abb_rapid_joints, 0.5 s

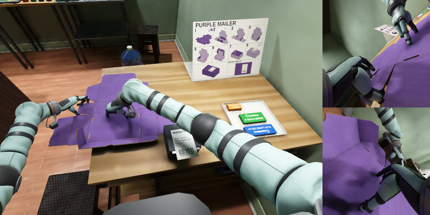R joints 61 3 -43 54 78 -67 -18, 532 113 833, 6 1 -100, 21 98 2, 56, tips 14 -9 102, 13 82 106, 5 36 63. L joints 42 30 -4 42 118 -71 -60, 620 263 823, 24 -45 -86, -59 64 -49, 28, tips 13 -11 90, 13 -67 92, 5 -37 62. Torso joints 266. Base. Head -10 46. Camera 122 -13 1387, 61 -12 -78, -17 -99 2
T_ROB_R: MoveAbsJ [61.2,3.4,-43.2,54.1,77.7,-67.4,-17.9], vmax, fine, tool0;
T_ROB_R: g_MoveTo 55.9;
T_ROB_R: Set_thumb [13.7,-9.4,102.4];
T_ROB_R: Set_index [12.7,81.8,105.9];
T_ROB_R: Set_middle [5.3,36.3,62.7];
T_ROB_L: MoveAbsJ [42.4,30.0,-4.4,42.4,118.3,-71.2,-60.4], vmax, fine, tool0;
T_ROB_L: g_MoveTo 28.4;
T_ROB_L: Set_thumb [12.8,-11.0,90.4];
T_ROB_L: Set_index [12.9,-67.2,91.7];
T_ROB_L: Set_middle [5.1,-36.8,62.3];
Set_torso [266.1];
Set_base [0.0,0.0,0.0];
Set_head [-9.9,45.9];

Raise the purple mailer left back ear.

T_ROB_R: MoveAbsJ [60.6,3.1,-43.2,53.2,77.4,-66.2,-18.9], vmax, fine, tool0;
T_ROB_R: g_MoveTo 41.3;
T_ROB_R: Set_thumb [16.2,-5.8,102.3];
T_ROB_R: Set_index [13.8,76.8,106.8];
T_ROB_R: Set_middle [5.4,36.3,62.6];
T_ROB_L: MoveAbsJ [40.5,34.4,-11.6,59.1,107.6,-65.1,-42.0], vmax, fine, tool0;
T_ROB_L: Set_thumb [12.8,-11.1,90.4];
T_ROB_L: Set_index [12.5,-67.3,91.7];
T_ROB_L: Set_middle [5.2,-36.8,62.4];
Set_base [0.1,-0.1,0.0];
